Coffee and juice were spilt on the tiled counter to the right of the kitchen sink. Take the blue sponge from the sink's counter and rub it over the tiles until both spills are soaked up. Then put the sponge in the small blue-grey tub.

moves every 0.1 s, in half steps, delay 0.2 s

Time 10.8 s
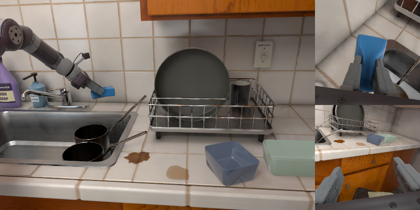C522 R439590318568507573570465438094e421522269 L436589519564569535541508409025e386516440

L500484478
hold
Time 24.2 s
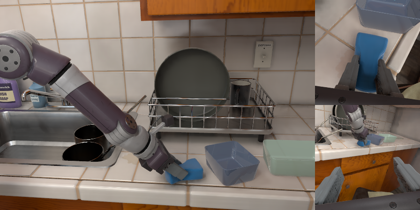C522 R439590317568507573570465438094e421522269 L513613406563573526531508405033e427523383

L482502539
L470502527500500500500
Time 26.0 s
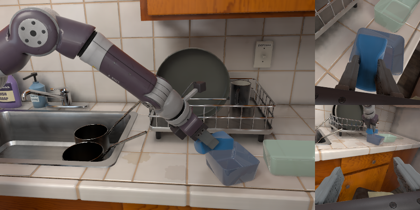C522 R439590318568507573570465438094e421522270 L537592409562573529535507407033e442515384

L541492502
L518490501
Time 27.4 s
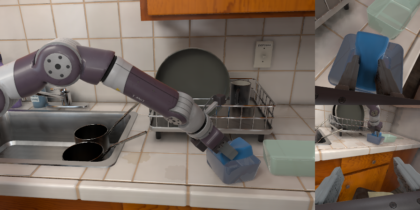C522 R439590318567507573571465439094e421522269 L546604408563572529535507407033e449529384

L496530499
L498520498500500500532
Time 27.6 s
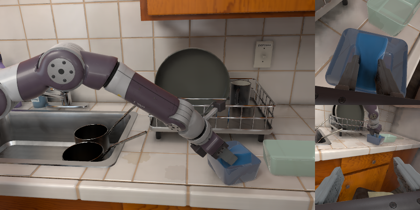C522 R439590318567507573571465439094e421522269 L546607408563572529535507407033e450531385

L496512499
hold
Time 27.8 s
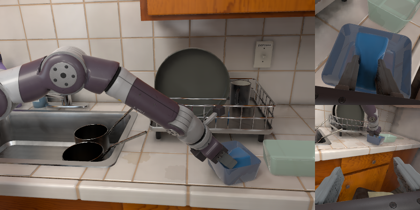C522 R439590318567507573570465439094e421522269 L546609408563572529535508407048e450533384

L498504500
hold
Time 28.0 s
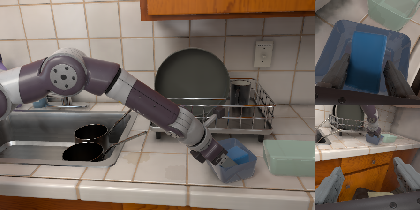C522 R439590318567507573570465438094e421522269 L546610408563572530535508407065e451533385

hold
L498496498
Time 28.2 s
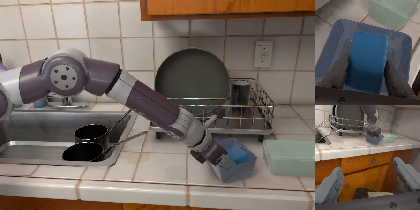C522 R439590318567507573571465439094e421522269 L546610408563572530535508407065e451533384

L500484500500500498503
L500466500500500498506
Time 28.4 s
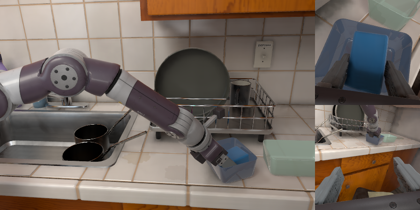C522 R439590318567507573571465439094e421522269 L546610408563572530535508407065e451533384

L496450501
L491436497
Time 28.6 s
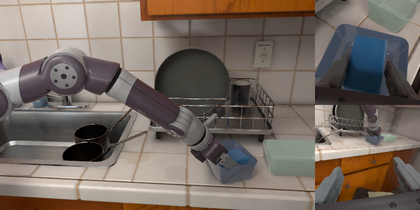C522 R439590318567507573571465439094e421522269 L546607408563572529535508407071e450531384

L472434492
L452436490
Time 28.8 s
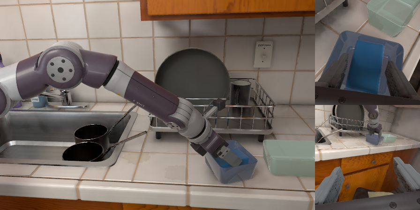C522 R439590318567507574571465439094e421522269 L546601408564571529535507407071e448527384

L435436486
L426440484
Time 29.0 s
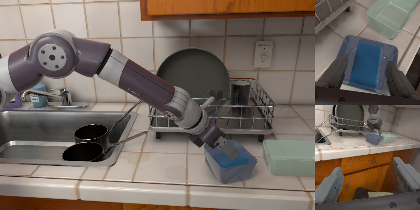C522 R439590318567507574571465439094e421522269 L541594407564571529535507407071e444519384

L429448485
L439458486
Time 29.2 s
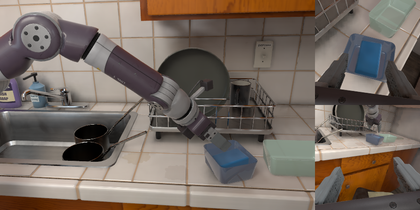C522 R439590318567507574571465439094e421522269 L533587406564571529535507407071e438509382

L458474491
L475486494
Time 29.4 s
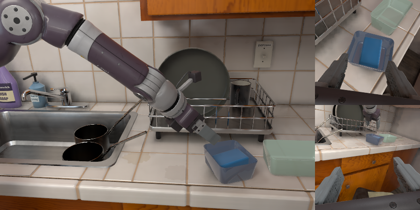C522 R439590318567507574571465439094e421522269 L527582404564571529535507407071e432503382

hold
hold
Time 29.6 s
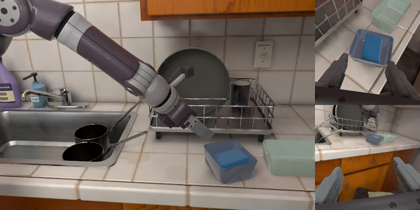C522 R439590318567507574571465439094e421522269 L524581404564571529535507407071e430501381

hold
L496498499
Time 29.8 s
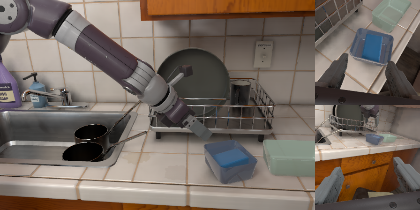C522 R439590318567507574571465439094e421522270 L524581404564571530535508407071e430501381

hold
hold
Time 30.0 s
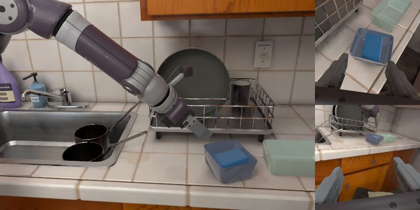C522 R439590318567507574571465439094e421522270 L524581404563571529535508407071e430501381

hold
hold
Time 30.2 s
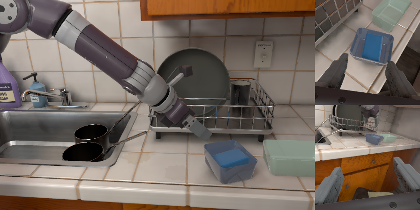C522 R439590318567507573571465439094e421522269 L524581404563571529535507407071e430501381

hold
hold
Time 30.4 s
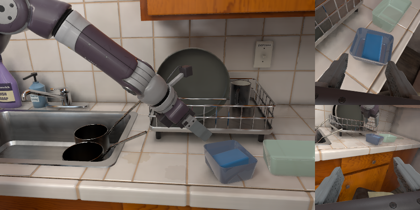C522 R439590318567507573571465439094e421522269 L524581404563571529535507407071e430501381

hold
hold
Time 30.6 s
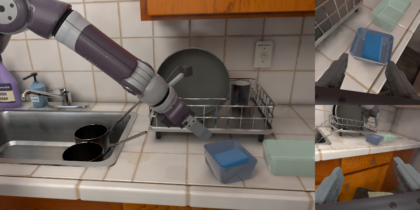C522 R439590318567507573571465439094e421522269 L524581404563571529535507407071e430501381

hold
hold
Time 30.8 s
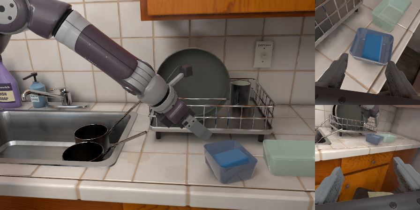C522 R439590318567507573571465439094e421522269 L524581404563571529535507407071e430501381

hold
hold
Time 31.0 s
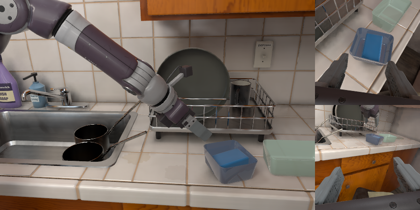C522 R439590318567507573571465439094e421522269 L524581404563571529535507407071e430501381

hold
hold
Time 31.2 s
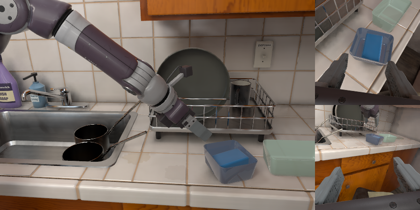C522 R439590318567507573571465439094e421522269 L524581404563571529535507407071e430501381

done
